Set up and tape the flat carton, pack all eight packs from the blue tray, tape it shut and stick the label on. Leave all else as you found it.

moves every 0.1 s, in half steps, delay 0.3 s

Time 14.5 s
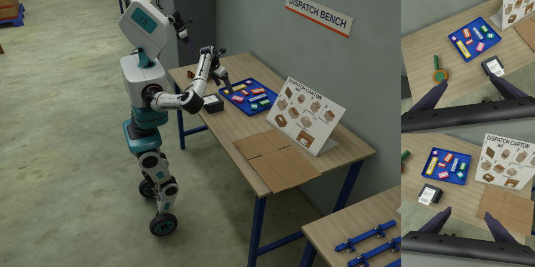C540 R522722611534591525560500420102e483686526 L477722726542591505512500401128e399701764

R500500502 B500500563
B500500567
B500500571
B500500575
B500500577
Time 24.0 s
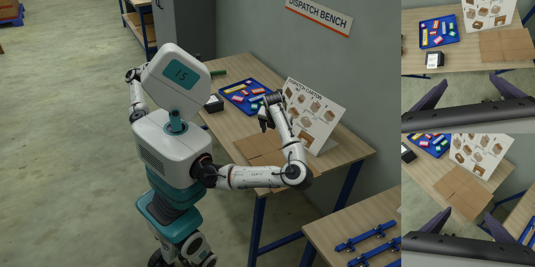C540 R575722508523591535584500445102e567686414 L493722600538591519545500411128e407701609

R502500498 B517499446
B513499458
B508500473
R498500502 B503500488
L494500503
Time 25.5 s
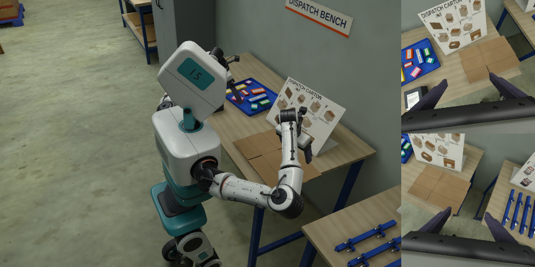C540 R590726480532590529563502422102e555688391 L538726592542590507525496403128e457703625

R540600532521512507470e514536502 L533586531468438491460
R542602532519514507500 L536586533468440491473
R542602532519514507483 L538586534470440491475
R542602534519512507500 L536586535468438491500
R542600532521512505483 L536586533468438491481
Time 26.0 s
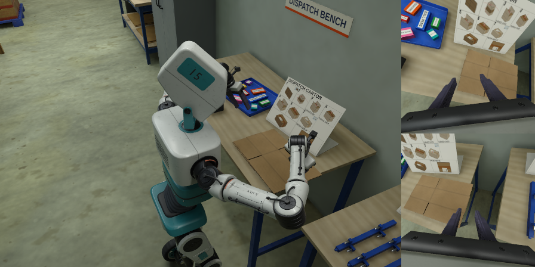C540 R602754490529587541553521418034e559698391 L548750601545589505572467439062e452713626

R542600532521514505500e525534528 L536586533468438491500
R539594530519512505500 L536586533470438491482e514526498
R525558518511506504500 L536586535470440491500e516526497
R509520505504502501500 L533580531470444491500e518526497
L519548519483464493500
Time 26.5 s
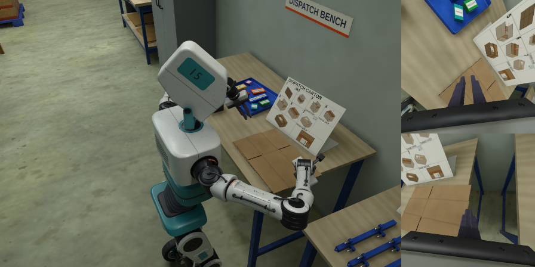C540 R613782499529580552540539417000e566708397 L558774610549587506587451501018e453721626

hold
L502500500500498498500
hold
R500508500 L500506500
R498538502 L501534494
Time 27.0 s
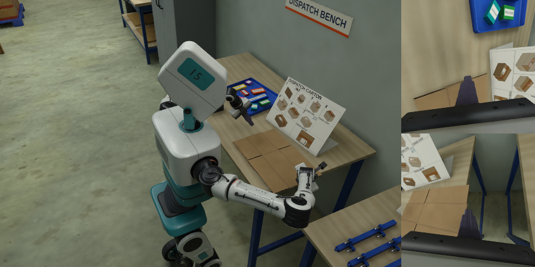C540 R617789501529578555537544418000e568711399 L564790616551586508576451543000e456726626

R495566505 L502564489
R495560507 L504562489
R496538511 L506540487
R493516517 L507518483
R488504524 L509504480
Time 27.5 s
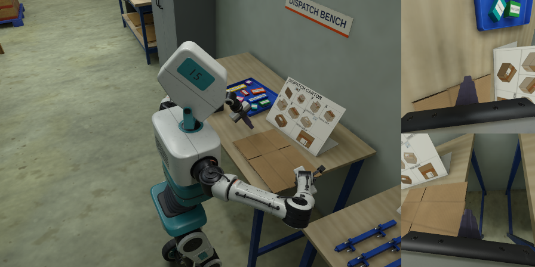C540 R616797502529578555537544418000e569714401 L564798615551585508575450543000e457729625

R491496518 L506498487
R497488507 L501500496
R499474506
R499462506e497478496
R497456507e497476496
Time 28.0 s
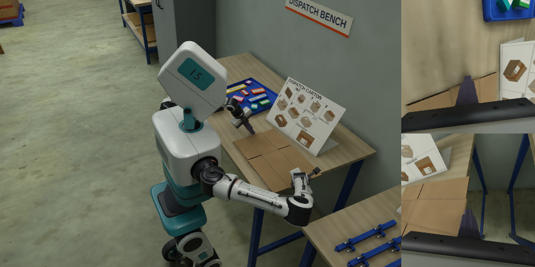C540 R614802506530578555537544418000e571717405 L566803611551585509575450543000e460732624

R495454509e497478496
R494460511
R492470515
R491482520
R489492522
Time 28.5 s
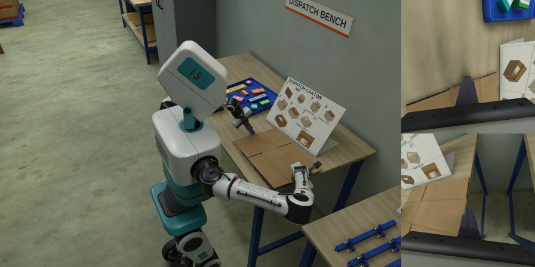C540 R614793507530578555537543418000e571712404 L566803611551585509575450543000e460731624

R489498520
R489498518 L504500487
R489494518507498503500
R491486518511498504500
R489474520
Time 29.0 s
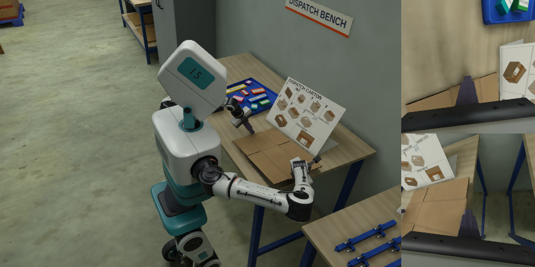C540 R613789509531578554537543417000e571710405 L566803612551585510575450543000e460731624

R488464524507496503500
R485456531507496503500 L507500483494502499500
R481454533507498503500 L507500483489502498500
R480450538e505480517 L505500483479504495500
R480450542505498503500e505474519 L504498489469504495500
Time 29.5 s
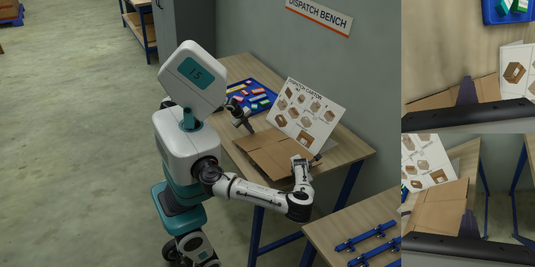C540 R612784511529577557536546419000e571709404 L565803613551586511575450543000e460731624

R476454552507498503500 L505498491463504494500
R473460557 L505496491462504492500
R469470562505498503500 L505498493462506492500
R466478566505498503500 L505498495462506492500
R465488570505498503500e515486556 L505498495462506490500
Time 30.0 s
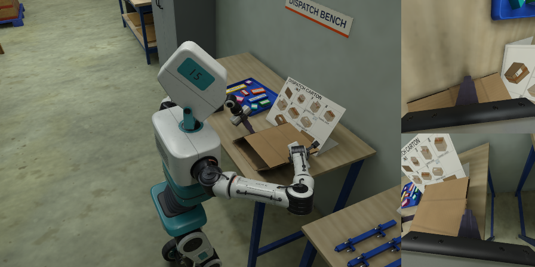C540 R608770521528575560536550421000e572704408 L566803611553585493575458551000e457732625

R463496575503498504500e515484567 L505498495460506490500
R461504575498500502500 L504498497460506490500
R463514575492500499500 L504498499462506490500
R465524572490498500500 L502498502468506489500
R466532568488498500500 L503498504474502490500
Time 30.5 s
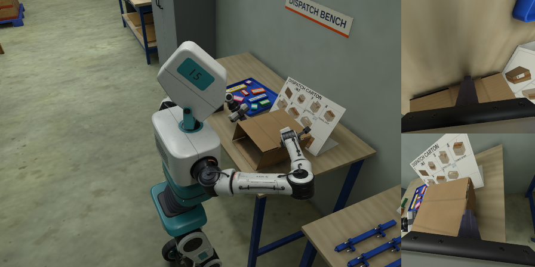C540 R600761538527572564535555424000e575699421 L566803611558572461575472560000e455737624

R469540562488500498500e498496589 L501500506478500491500
R471548557488500498500e495500584 L501502506480500491500
R475554548488500498500e492510580 L499500506485500492500
R478556542488500500500 L499502506491500495500
R481534544493500497500 L499502508
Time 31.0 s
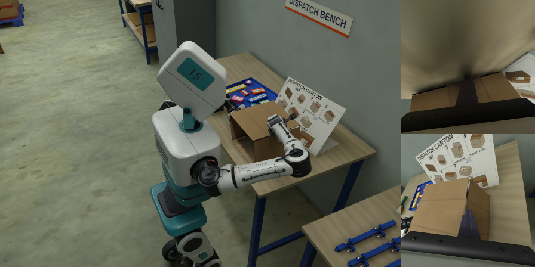C540 R591761559529574561537550422000e576697444 L566802612561552440576483563000e460745621

R481528535493500497500 L497502509500498500500
R488522524 L497502507
R494512513
L498502502
hold
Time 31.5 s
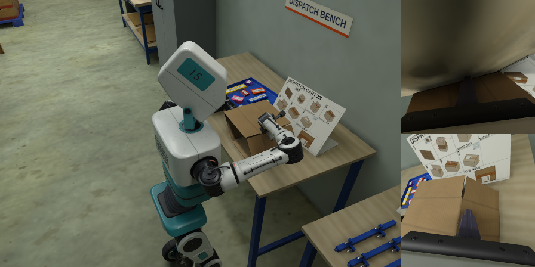C540 R585772571530578555537543418000e574700462 L565802613563544436575485564000e462748619

hold
hold
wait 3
R500502502
hold
hold
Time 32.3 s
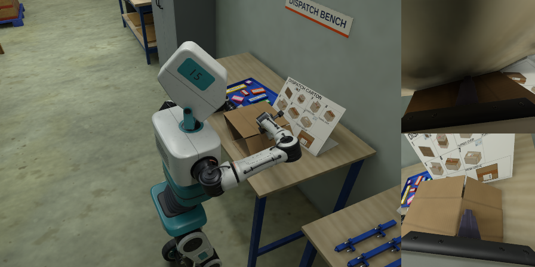C540 R584773572530578554537543418000e574701464 L565802614563544437575485565000e462748619

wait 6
R501496496 L500502500
R515474467502500502500 L501502496
R534450432507500503500e516474410 L505502491502500502500
R544448408511500504500e514474386 L506500487513500508500
R545462400511500504500 L506500485524500512500
R547482399509500505500 L506500489532498513500
R545494404509500505500 L502496498538496510500
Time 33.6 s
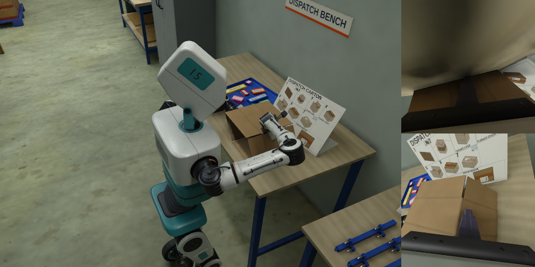C540 R587768565529577556537545419000e576698454 L565802614563545437575485565000e461748619

R542504410e487514403 L494478515540504498500e472454517
R537510417500500500500e484510422 L487460530540516486500
R528518437500498488500e486518439 L486466527544522481500
R520530458502494475500e489522455 L494482513545524479500
R507536483505492465500e497544470 L499490504547524476500
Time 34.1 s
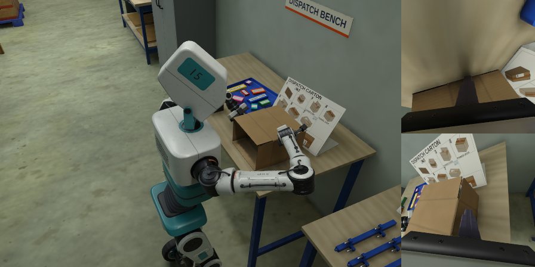C540 R600763538527573563535553423000e575700422 L566800612559567455576471558000e455737624

R496538503506490459500e503576479 L499490504547524476500
R492538513507490454500e500602488 L496488503549524478500e484492503
R492540513508490450500e492620487 L498490502551526476500
R494538513512488446500 L501486504554528473500
R492540513511488444500 L498486502556528473500
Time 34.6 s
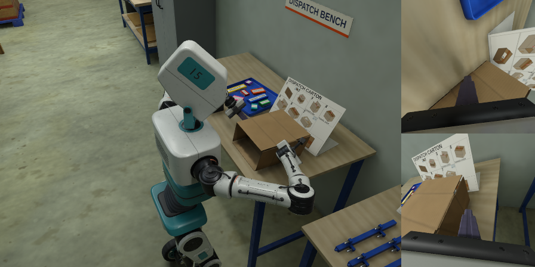C540 R603771529540563567553544428000e573711410 L564794617566570472575437520000e447731625

R488536514508490450500 L498486500557528475500
R491518507505494471500 L498484502558530473500
L498482500558530473500
L498482498558530473500
L500482498558530473500
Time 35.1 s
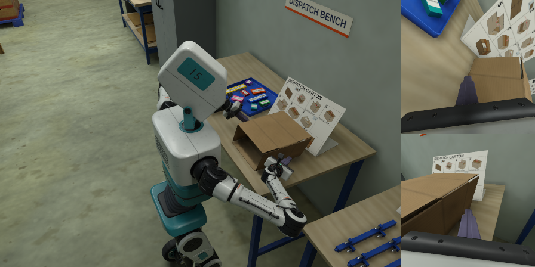C540 R601782532556534576575519437000e569739409 L563791617577563489556425464000e439729625

L500482498554528473500
L500484498551526476500
L498484498551524476500
L498484498549524476500
L498488498542520481500
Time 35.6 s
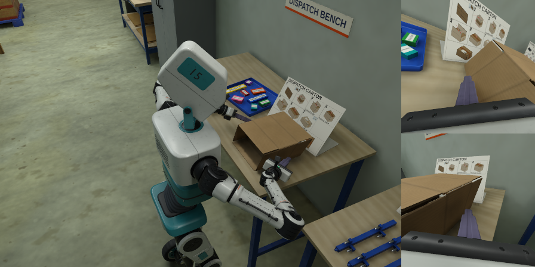C540 R600782533556530577577516438000e568741408 L563786617589544495520450416000e432729623

L500494500523510490500
hold
hold
R495504509 L518502471
R492506515500502500500 L532504444500502500500
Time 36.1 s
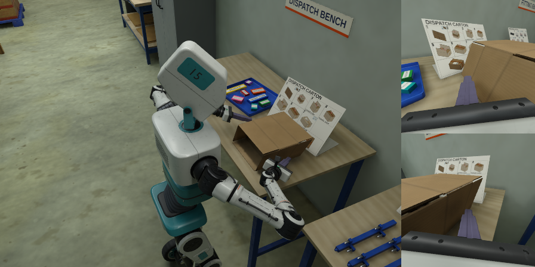C540 R600782533556530577577516438000e568741408 L562782616595530492497484401000e428735621

R491504520 L533504442
R489502522 L525502452500502500500
R490500526e509506529 L518502461
R490496526e511500529 L513496470e516508501
R487480522497500507500 L508480472495502505500e516472514
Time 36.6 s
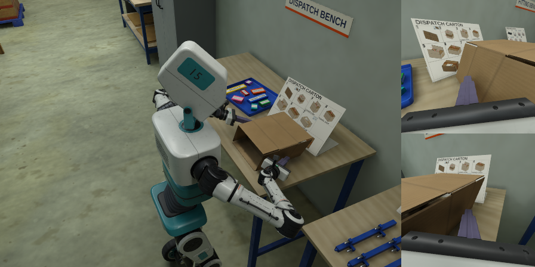C540 R599783535557530577576516437000e569743412 L568783607595530491496485401000e432742620

R485462519494498515500 L506460475490504512500e518442523
R484452517493494519500 L501448484488504516500e518426525
R480448517494492523500 L496448485487504520500e513436518
R479448520492494526500 L496450485485504523500
R479446520489494532500 L496450486482506529500
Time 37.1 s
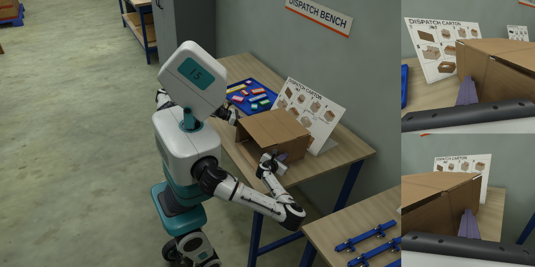C540 R599779538558535573573518434000e572739416 L570779603593535493499483401000e435739622

R477444520486494539500 L494446487477506536500
R478448518483494545500 L491452483476504542500
R477458518482494550500 L491460483475504545500
R477468518483494549500 L492470485475504545500
R477476520485494547500 L492478487475504545500
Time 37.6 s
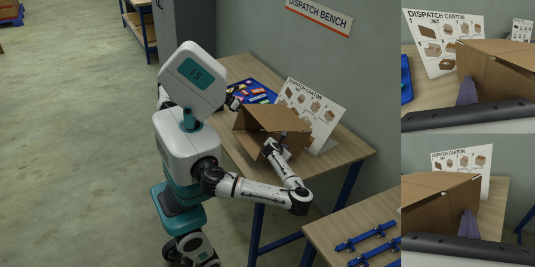C540 R596766540545558568567529431000e577719420 L568766604580558487506471404000e439726625

R477482520485496547500 L494486487475502545500
R477486520483496547500 L494492487475502545500
R477494520485496549500e504496562 L494498487475502545500
R477500520485498549500e502506566 L494502487474502543500e584474483
R477510520485498547500e502520575 L494512487474502543500
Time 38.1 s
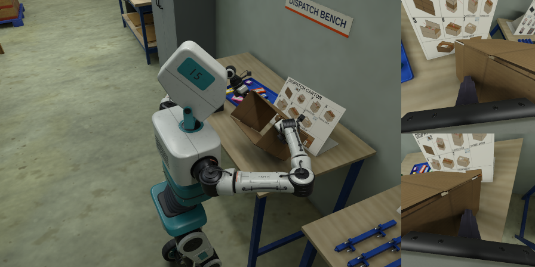C540 R593759541512583554551541425000e578707430 L564759605549583473522458412000e459723626

R475520520485498549500e499528585 L492520489475502545500
R477528522485498547500 L494530489476502542500
R479532522488498542500 L498534488478500538500
R481530519495500529500 L500532486484500525500
R486524514500500514500 L502526486489500510500
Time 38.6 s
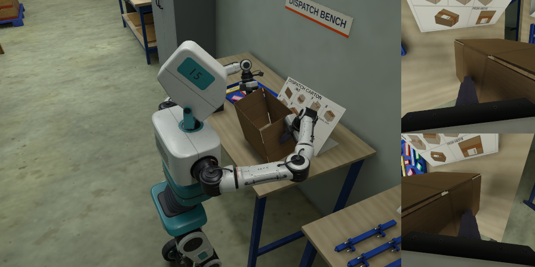C540 R589762542473589536532544416000e578709449 L560762606510589455542455421000e482718620

R495512497 L498514502494500501500
R506506477 L490506524
R512504474 L488504528
L494502515
hold
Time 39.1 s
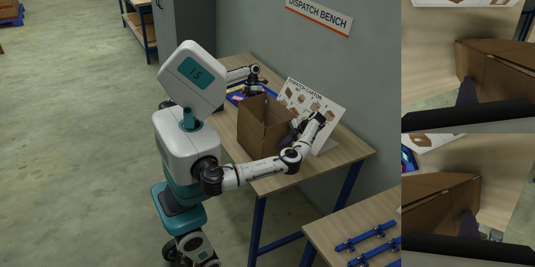C540 R588769542453584529523543413000e576715461 L558769606491583445551456426000e496719612

R502500500
R502498498 L498498500
R485474480 L476474502
R465442461e509466432 L448444502
R467422459501502492500 L446420503505498493500
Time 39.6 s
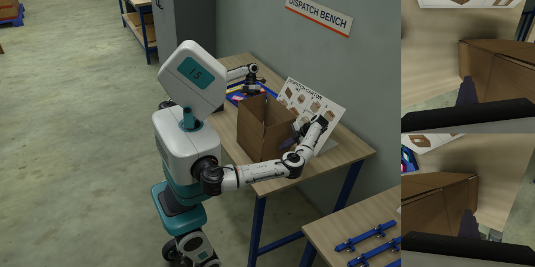C540 R589769539453583530522544413000e577716457 L556769610492583445551456426000e496719612

R481414473503502481500 L466412503512498486500e430468531
R505404495505502467500 L499406506522498474500e443456521
R524398512505504455500 L528400510531496465500e457454513
R534392521506504448500 L538392512536496460500
R534392525508504446500 L540392512536496458500
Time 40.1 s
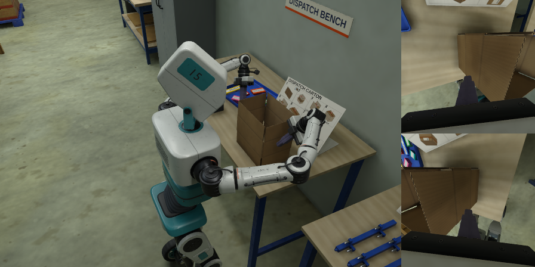C540 R583754531460586532525543413000e579707443 L547754611498586449549457425000e480715621

R523428517506502463500 L528428508522496472500
R509472507 L511472502506498489500
hold
hold
hold
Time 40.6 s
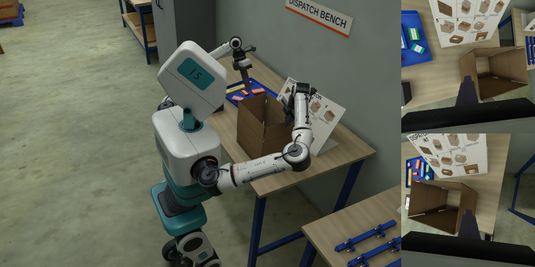C540 R590727536501593538539534415000e574688441 L555727613529593476539466415000e472704623

hold
R499540504500502500500 L505538495
R498572511 L511570490500502502500
R493554519 L515554481
R488518528 L516520471
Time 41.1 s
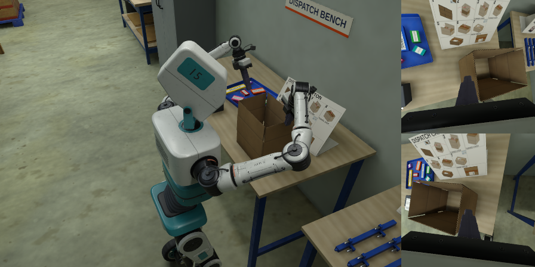C540 R591727536502592538539534415000e574688441 L555727613530592476539465415000e472704623

R481500535e495490531 L514502461
R478498542 L517498457
R479502546 L521502454e517492493
R479508548 L523508452
R477516548 L523516452
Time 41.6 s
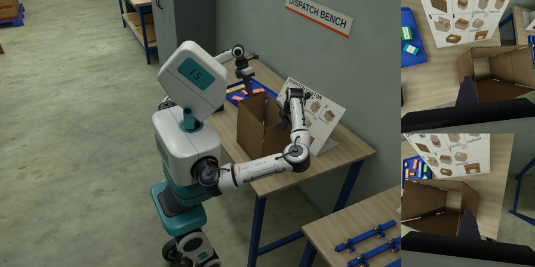C540 R588737542502593538539534414000e575692444 L559737607529593476539466414000e472709623

R477526546 L519526454
R480534542 L517534457
R484538537 L516538463
R486542528e501514518 L513542470
R489546522e502512512 L511544478
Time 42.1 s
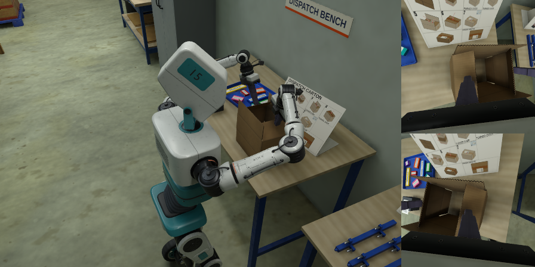C540 R583741554502593537539533414000e573692456 L564741595529593477539467414000e477709621

R490546516 L506546487
R493546509 L505546491
R497544505 L502544498
R498540500 L500540502
R500526498 L500526502
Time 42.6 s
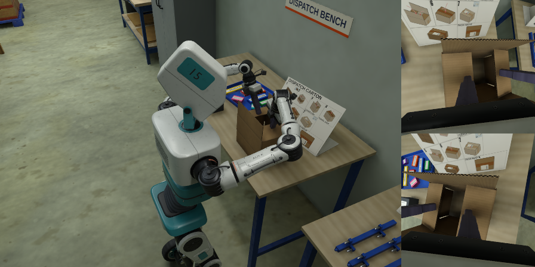C540 R580752560502593538539534414000e574696460 L567752589529593477539466414000e478713621

R500506498 L500504500
R500464500 L500460500
R500424500 L500416502500500500500
R502404498e485454506 L498396502
R498404498e481450505 L502396498500500500538
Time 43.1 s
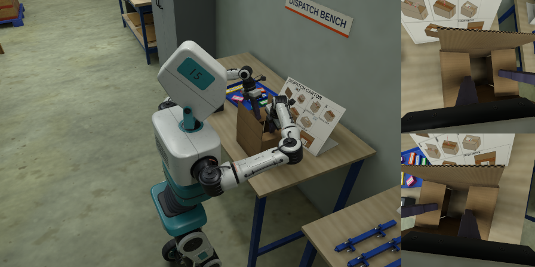C540 R580758561502592538539534414000e575699460 L568758588530593476539466414000e477716622

R491410493503500504500 L517412493504500501500
R479422485507498509500 L537434488511500504540e553448463
R458444468517494518500 L563464478517500507540e578446443
R436464451524492526500 L578488471522500509540
R424474443530490534500 L553498479517500505540
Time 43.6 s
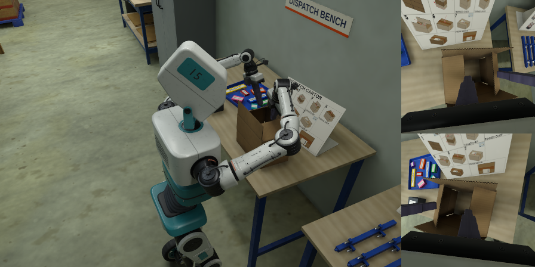C540 R579734560501592539538535415000e571689461 L569733588529593477539467414000e484705618

R424478445529490532500 L517500493506500501540
R450488467517492520500 L501502504502498500540
L499502504500500498540
R498502500 L502502502500500498530
R500502500498500502500
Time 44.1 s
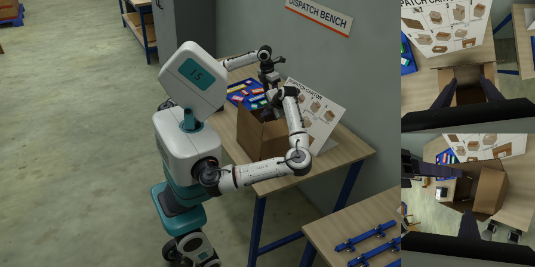C540 R563723548478579558533562428000e576696438 L582728583523597490540481410079e500696605

hold
R498504500 L500502498
R494518503500502500500 L498522500500504500500
R492530503500504500500 L500540498498506500500
R494522503e500504490 L506542485494504499500
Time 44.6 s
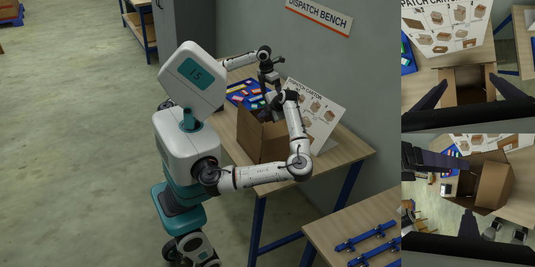C540 R560723546474577559531564430000e577697436 L582728583524597490540481411128e500696605

L512534474489500496500
R500500500 L510532472485500494500
L508532476485500492500
L508528485496500499500
L503522493511500504483
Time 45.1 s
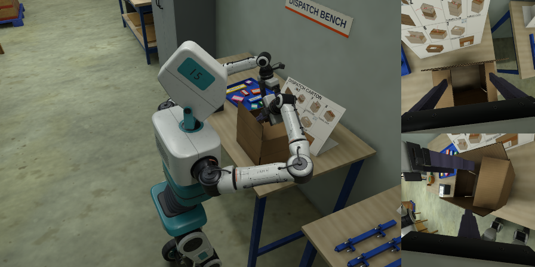C540 R559727547475577559530564429000e577698435 L583737580525596485538476410128e499702607

L498522502520500509500
L496526511522500511472
L496530513524500510500
L497532509526500510471e515490481
L499534504519500507500e514494486
